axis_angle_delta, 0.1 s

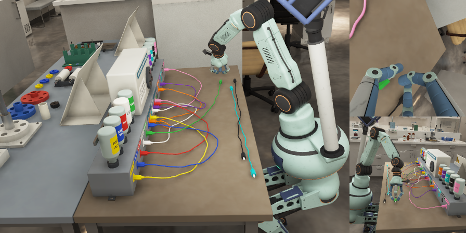R 193 -503 56, -16 -55 -82, -94 -16 29, 17, tips 0 -19 147, -10 -6 127, -17 10 146. Base. Camera 560 1313 767, -4 -88 -47, -99 9 -9

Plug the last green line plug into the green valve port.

position: 0.0 0.7 0.6; rotation: -0.86 -0.50 0.03 0.3; gripper: 1.7; thumb: 0.0 0.0 0.0; index: 0.0 0.0 0.0; middle: 0.0 0.0 0.0
base: 0.0 0.0 0.0
